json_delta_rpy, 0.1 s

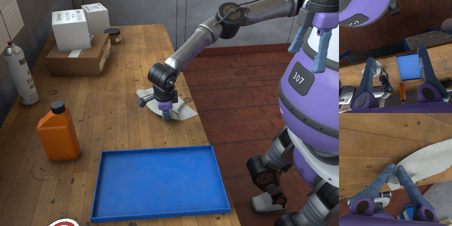R 601 -83 28, -10 -31 -94, -7 -95 32, 3. L 274 141 341, 0 0 -100, 0 100 0, 100. Camera 709 722 645, -12 -79 -60, -99 15 0

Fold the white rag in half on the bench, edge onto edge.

{"right": {"grip": 0.05}}
